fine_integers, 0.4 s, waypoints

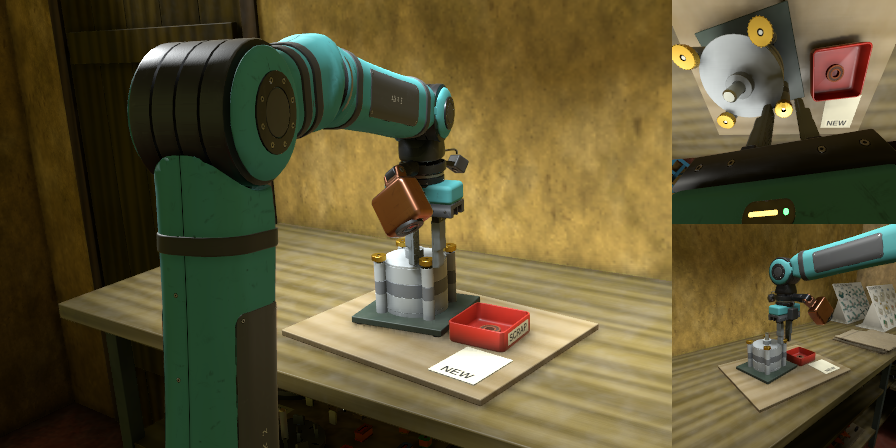R 677 95 126, 0 1 -100, -1 -100 -1, 30. Camera -375 -445 509, 80 54 -26, 54 -84 -7
67681,9474,12577,-31354,150,22,2980

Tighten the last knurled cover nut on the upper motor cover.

67679,9513,12580,-31440,372,55,2980
